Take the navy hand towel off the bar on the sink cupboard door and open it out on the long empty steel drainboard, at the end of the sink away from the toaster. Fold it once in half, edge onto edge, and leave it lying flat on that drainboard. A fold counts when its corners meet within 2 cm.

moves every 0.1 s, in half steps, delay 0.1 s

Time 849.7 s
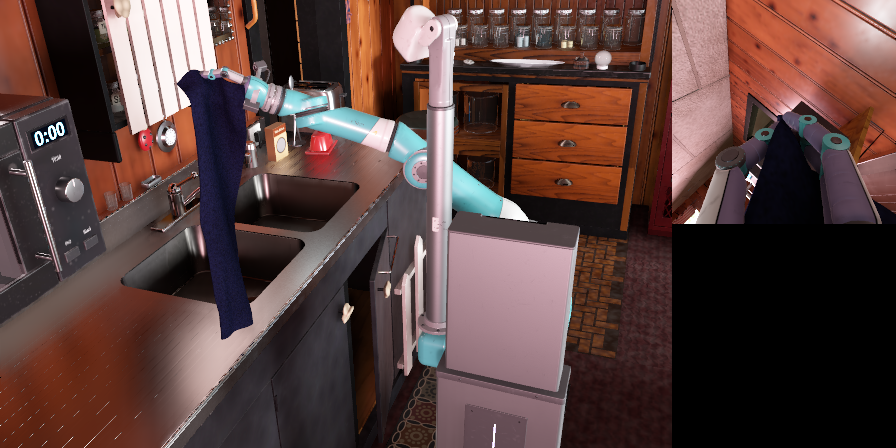C526 R430581589410458489459574554000t500495622i510505624m490506624e535635587

hold
hold
hold
hold
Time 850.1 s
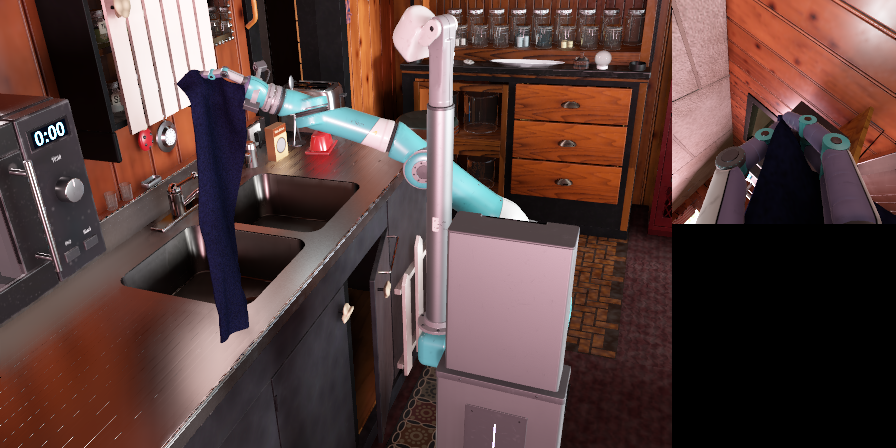C526 R430581589410458489459574554000t500495622i510505624m490506624e535635587

hold
hold
hold
hold
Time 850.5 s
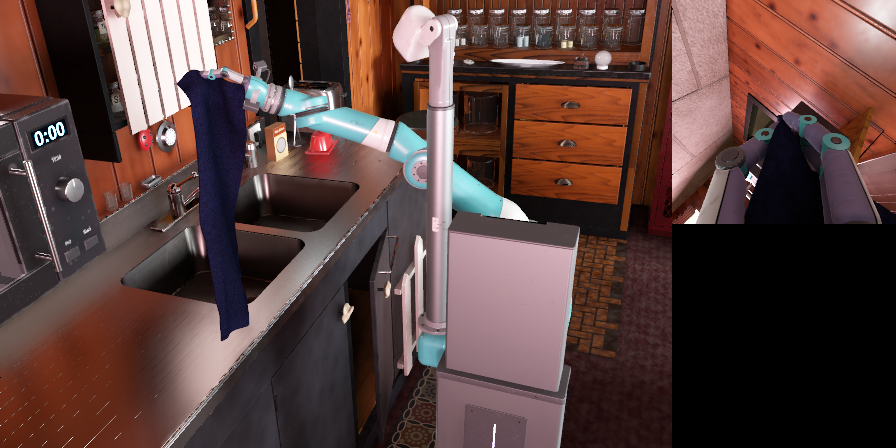C526 R430581589410458489459574554000t500495622i510505624m490506624e535635587

hold
hold
hold
hold
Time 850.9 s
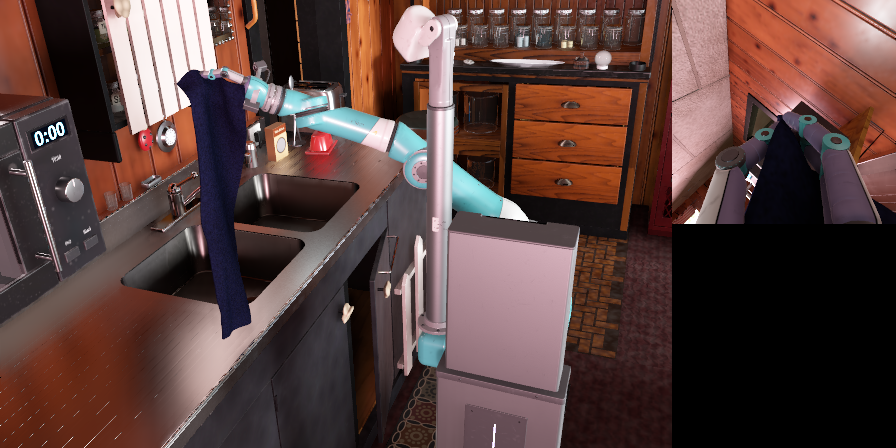C526 R430581589410458489459574554000t500495622i510505624m490506624e535635587

hold
hold
hold
hold
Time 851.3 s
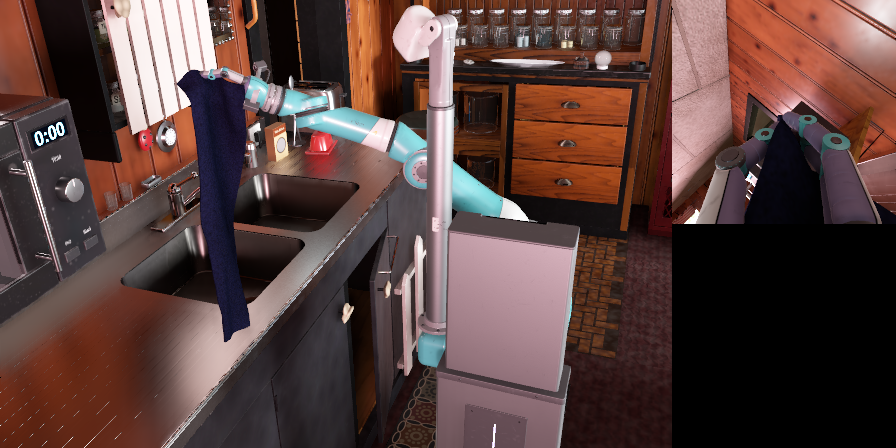C526 R430581589410458489459574554000t500495622i510505624m490506624e535635587

hold
hold
hold
hold
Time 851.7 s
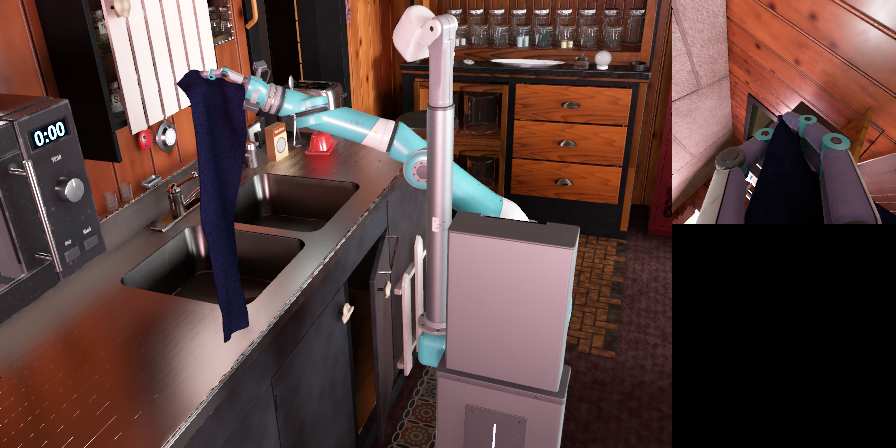C526 R430581589410458489459574554000t500495622i510505624m490506624e535635587

hold
hold
hold
hold
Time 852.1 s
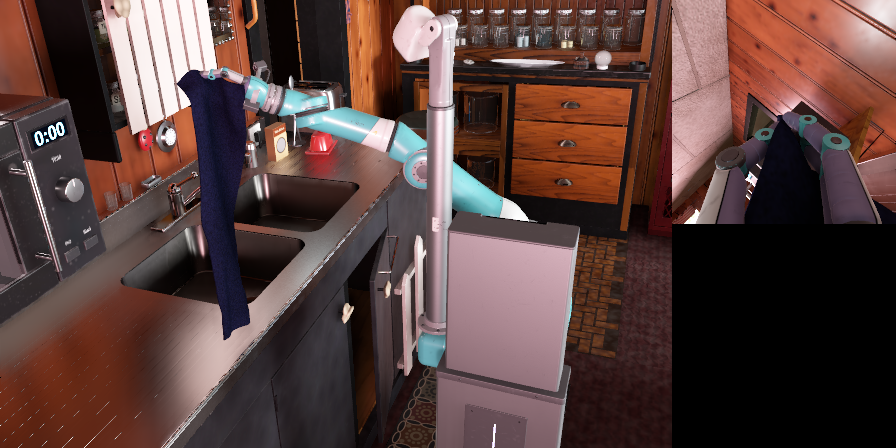C526 R430581589410458489459574554000t500495622i510505624m490506624e535635587

hold
hold
hold
hold
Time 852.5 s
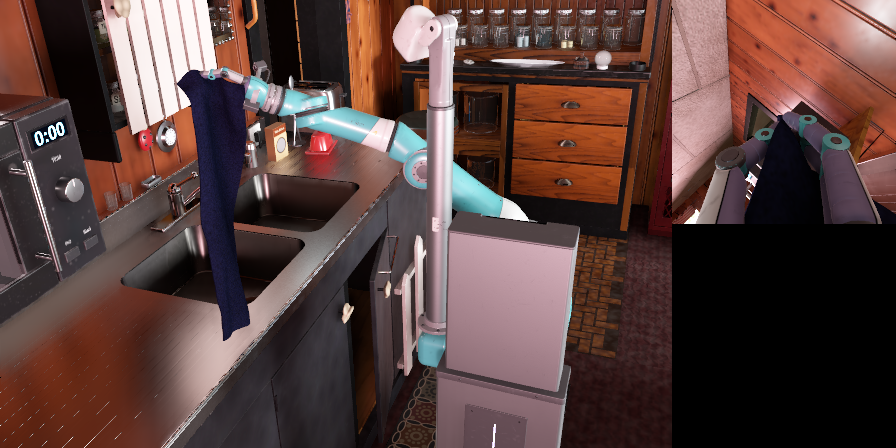C526 R430581589410458489459574554000t500495622i510505624m490506624e535635587

hold
hold
hold
hold
hold
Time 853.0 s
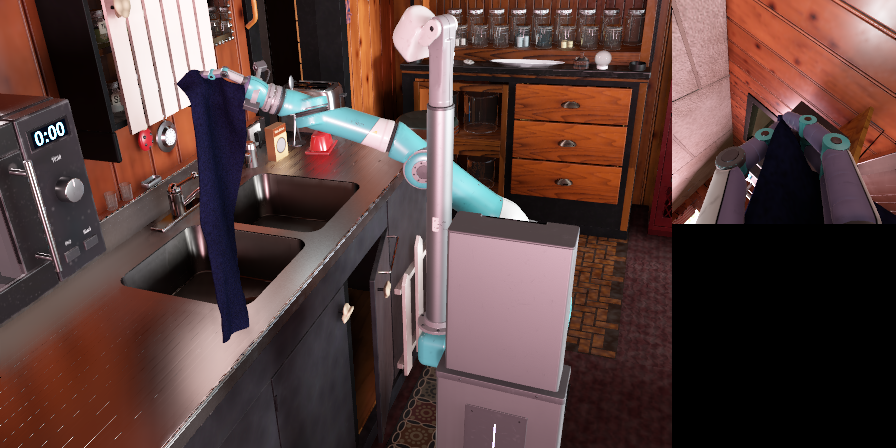C526 R430581589410458489459574554000t500495622i510505624m490506624e535635587

R484492504502500500500
R484492504504502500500
R484492504506502500500
R486492504510502500500
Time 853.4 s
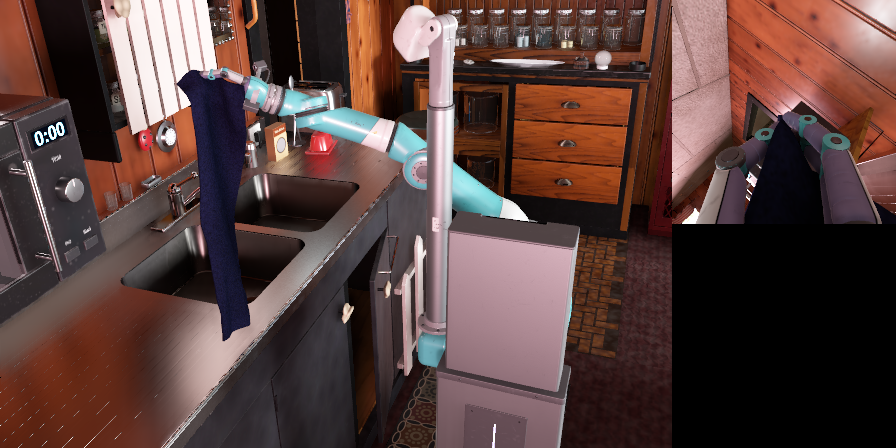C526 R430581589410458489460573555000t500495622i510505624m490506624e534636587

R486492504512504500500
R486492502512504500500
R484492502514504500500
R484492502516506502500
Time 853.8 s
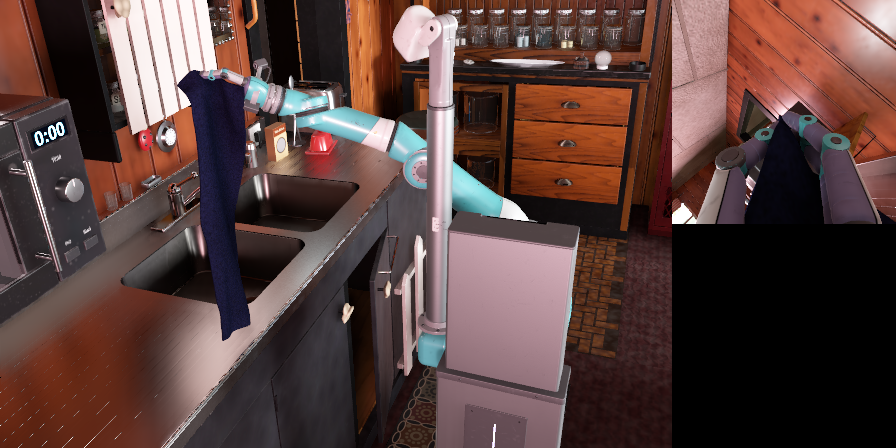C526 R430581589410459488461567562000t500495622i510505624m490506624e534636588

R484494502518506502500
R486494502520506503500
R486494502522508503500
R486492502524508503500
